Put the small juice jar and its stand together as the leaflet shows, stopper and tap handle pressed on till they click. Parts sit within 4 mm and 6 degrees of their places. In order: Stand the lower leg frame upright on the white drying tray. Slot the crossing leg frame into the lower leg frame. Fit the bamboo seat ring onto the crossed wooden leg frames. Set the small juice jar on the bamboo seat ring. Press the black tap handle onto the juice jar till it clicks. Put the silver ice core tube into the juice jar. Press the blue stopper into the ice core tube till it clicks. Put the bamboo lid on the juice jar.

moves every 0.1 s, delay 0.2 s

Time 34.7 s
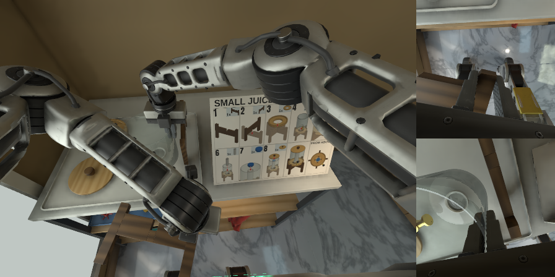C552 R472612343500600500600500498005e530531308 L493621278500600509598502481023e434544306 E497552

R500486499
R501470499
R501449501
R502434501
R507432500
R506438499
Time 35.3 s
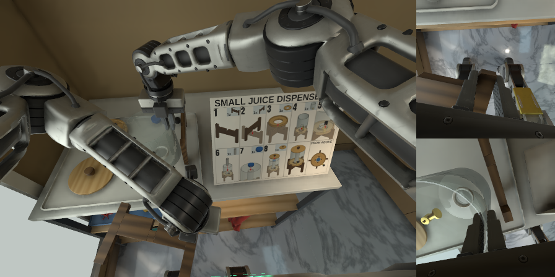C552 R473594343501600501600499498000e534519309 L493621278500600509598502481023e434544306 E497551

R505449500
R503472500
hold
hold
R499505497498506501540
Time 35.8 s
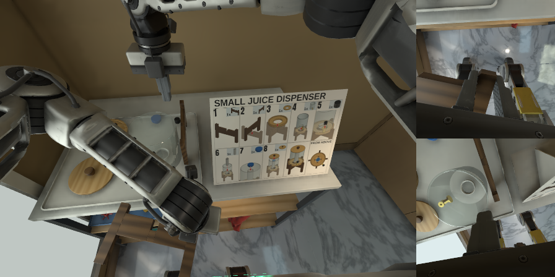C552 R475573343500600500600500498000e537508307 L493621278500600509598502481023e434544306 E497552

R498510493495512502540
R497516489492519503540
R496520487490524504540
R495522486489526504530
R495522486489527504500
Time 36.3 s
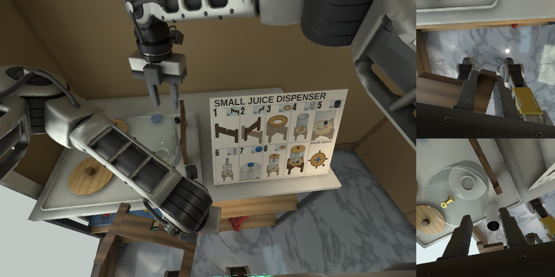C552 R474579339495599490596503473067e539512309 L493621278500600509598502481023e434544306 E497552

R495522486489527504500
R495521487490525504500
R496522491493518503500
R498521494496511502500
R499513497
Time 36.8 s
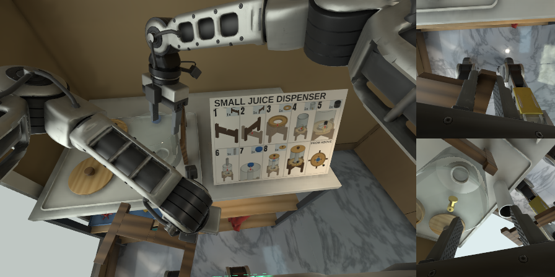C552 R471591332481596478575500433070e543519311 L493621278500600509598502481023e434544306 E497552

R500505499
R500501500500500500500
R500500500
R500501500500500500475
R499510499
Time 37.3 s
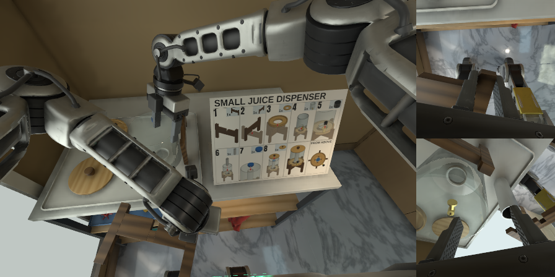C552 R471594331479595478572500430070e544521311 L493621278500600509598502481023e434544306 E497552

R498521498
R497528497
R497528498500500501500
R498524497
R498518498
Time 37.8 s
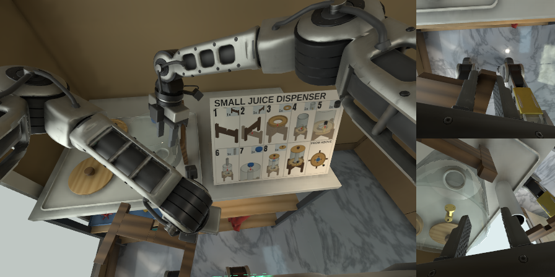C552 R470605330478595478572500430045e542527311 L493621278500600509598502481023e434544306 E497552

R498509499
R499503500
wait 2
R500500500500500500460
R500500500500500500460
R500500500500500500466
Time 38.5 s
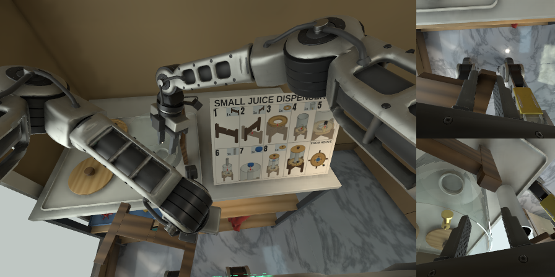C552 R469610330478595478572500430045e541530311 L493621278500600509598502481023e434544306 E497552

hold
hold
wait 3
R500497500
R500494500
R498490501
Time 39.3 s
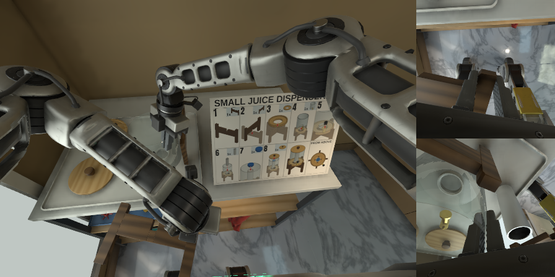C552 R469610330479595478572500431005e541530311 L493621278500600509598502481023e434544306 E497551

R496486501
R494483502
R494483503
R496483502
R497486502502500503500
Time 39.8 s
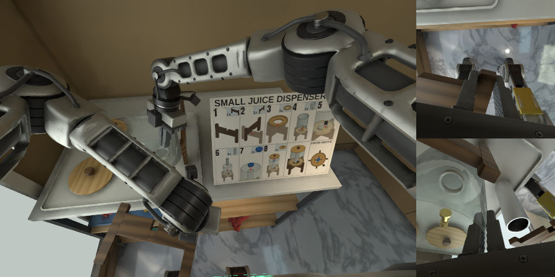C552 R468604330480595476572498430005e539528311 L493621278500600509598502481023e434543306 E497552

R498490502
hold
R500497500502500502500
hold
R500497501503500503500
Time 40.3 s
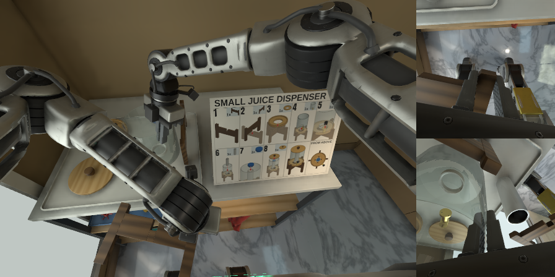C552 R467602330479595477572499430005e540526311 L494621278500600509598502481023e434544306 E497552

hold
hold
R500484501
R499471501
R500459501
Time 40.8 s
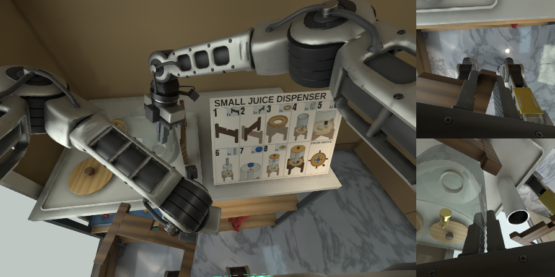C552 R468600330479595477572499430006e540525311 L494621278500600509598502481023e434544306 E497552

R502454500
R503449500
R503447500
R504446500
R504447500
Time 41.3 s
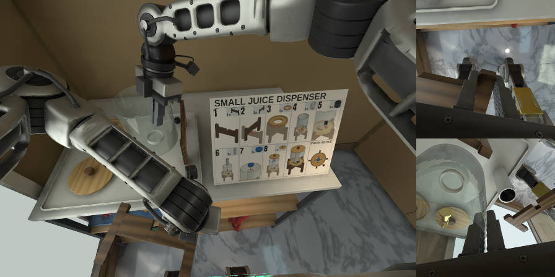C552 R469577330479595478572500430006e544512310 L494621278500600509598502481023e434544306 E497552

R504447500
R504447500
R504446500
R505447500
R505447500
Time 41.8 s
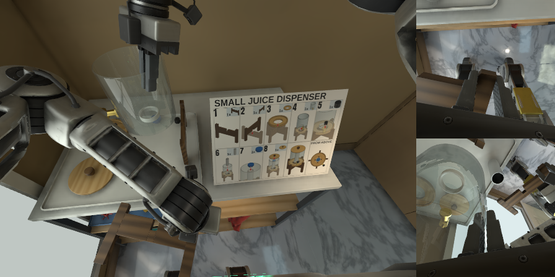C552 R471550329479595478572500430006e546500306 L493621278500600509598502481023e434544306 E497552

R506447499
R510448498
R517451498
R528460496e519480492
R538469494e532482493
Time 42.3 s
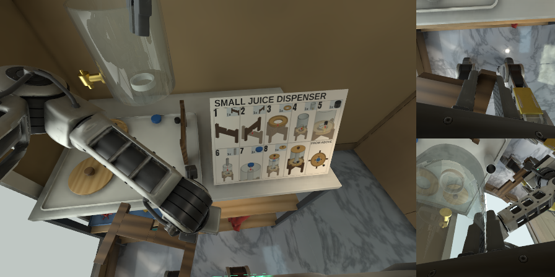C552 R476524328479595478572500430006e546490301 L494621278500600509598502481023e434544306 E497552

R545482492501498502500e543488496
R548491492502495502500e547493498
R548497491502488502500e544499498
R546497492502483502500e537503498 L500500501499500500500
R539497492502480502500e528505499 L499497509498504497500
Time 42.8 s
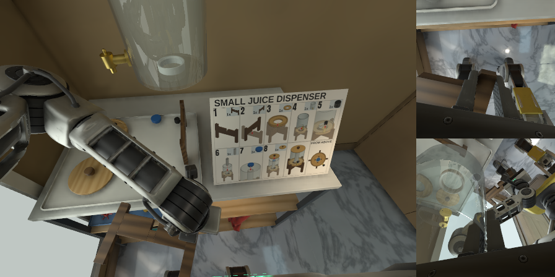C552 R499516324481595476578500437006e566485297 L493621278500600508598502481023e434543306 E497551

R533497494502479502500e521504498 L497494519497509494500
R528497494501479503500e516504499 L493489526495513489500
R526497495501479503500e514500497 L489482529495516485500
R525497496502479502500e512494493 L484474525496518482500
R525497495502479502500e511489489 L480468519497519481500
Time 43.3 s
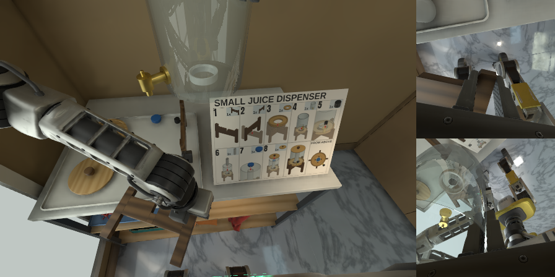C552 R518516320491595470596500471006e578488296 L491617288517599500592484465023e416536302 E497552

R525496495501480502500e510488487 L479463514499519481500
R525496495501479503500e511489487 L479461514502519482500
R525497496501479503500e510489487 L482463519504519482500
R524498496500479503500e510490487 L485467525506519482500
R523499496500480502500e508490487 L487475530507519481500
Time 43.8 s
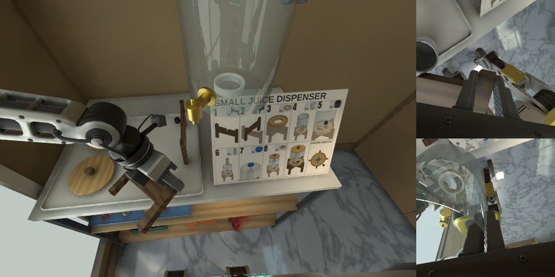C552 R531517318504595470600499510005e583482289 L481598298548587489564456437023e389527283 E497552

R522501497500479502500e507491487 L487483533508518481500
R520503497500479503500e508494489 L485490533509516480500
R518505497500479503500e509496491 L484494531510515479500
R517507497499480502500e508497493 L480499527510513478500
R516509497499480502500e509501496 L477503522510512478500
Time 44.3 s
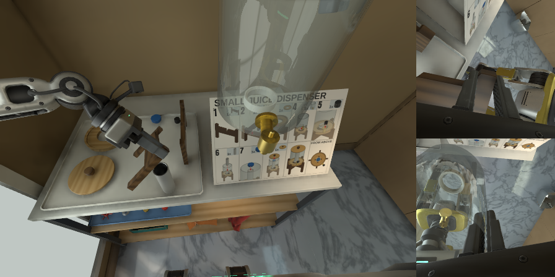C552 R543519316515596475588499547005e588478282 L473589315572566481524450417023e384535276 E497552

R513512498499479502500 L474506516510510477500
R512513498499479502500 L472508510511508477500
R510515499498480502500 L469510504512505476500
R508517499498480502500 L467511499512503476500
R507519499498479501500 L466512494513501477500
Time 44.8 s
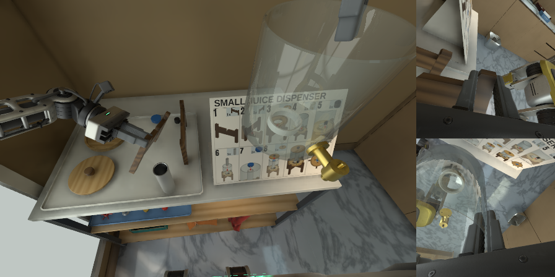C552 R550528315524596483564497577005e594481281 L459593323591534477490464407023e384548273 E497552

R506520499497479501500 L466514491515499478500
R506518499497481501500e505509504 L468520488515497479500
R504516499498484501500e504507503 L472525488514496481500
R503511498498488501500e502505502 L483526491510498488500
R502506498497493501500 L493524496505500495500
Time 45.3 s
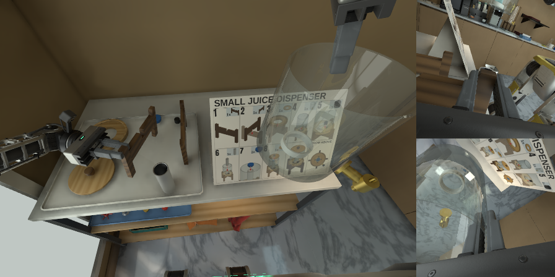C552 R554539316529595494531497595005e600487281 L442603319599500484484493401023e387562268 E497552

R501500499497497501500 L499515499
R500498499496499500500
L501500500501500500500
R499497498496500500500
hold
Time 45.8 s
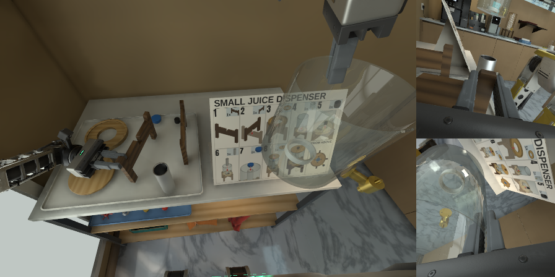C552 R555542315529595494525498597005e601488282 L440609318599496484484498401023e392567270 E497552

R499497499496500500500
L500499499501500499500
hold
R500496499
L499500500
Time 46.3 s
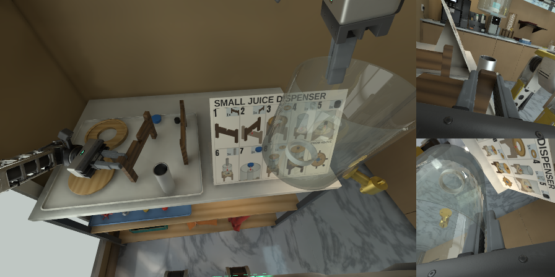C552 R555542315530595492525500597005e600488282 L440609318599495484484499401023e392567270 E497552

L499502500
L499504501501500499500
L498505500502500498500
L499505500
L500505500
